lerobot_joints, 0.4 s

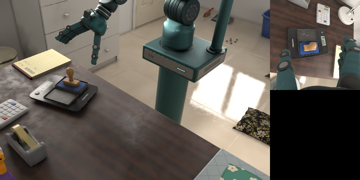R joints 9 16 136 -1 -16 61, 556 -83 176, 69 -10 -72, 21 -92 33, 126, tips 0 -76 145, 35 74 147, 12 74 147, -12 74 147, -35 74 146. Camera 1095 665 656, -61 -53 -59, -67 74 4
{"j1.pos": 9.2, "j2.pos": 16.4, "j3.pos": 135.5, "j4.pos": -0.6, "j5.pos": -15.8, "j6.pos": 60.7, "grip.pos": 100, "thumb_x.pos": 0.0, "thumb_y.pos": -76.4, "thumb_z.pos": 144.7, "index_x.pos": 34.5, "index_y.pos": 74.2, "index_z.pos": 146.8, "middle_x.pos": 11.5, "middle_y.pos": 73.9, "middle_z.pos": 146.9, "ring_x.pos": -11.5, "ring_y.pos": 74.2, "ring_z.pos": 146.6, "little_x.pos": -34.5, "little_y.pos": 74.3, "little_z.pos": 146.3}

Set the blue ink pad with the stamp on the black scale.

{"j1.pos": 8.9, "j2.pos": 14.3, "j3.pos": 139.5, "j4.pos": -0.1, "j5.pos": -21.7, "j6.pos": 61.5, "grip.pos": 100, "thumb_x.pos": 0.0, "thumb_y.pos": -75.5, "thumb_z.pos": 144.9, "index_x.pos": 34.5, "index_y.pos": 74.1, "index_z.pos": 146.9, "middle_x.pos": 11.5, "middle_y.pos": 73.8, "middle_z.pos": 146.9, "ring_x.pos": -11.5, "ring_y.pos": 73.6, "ring_z.pos": 146.7, "little_x.pos": -34.5, "little_y.pos": 74.5, "little_z.pos": 147.1}
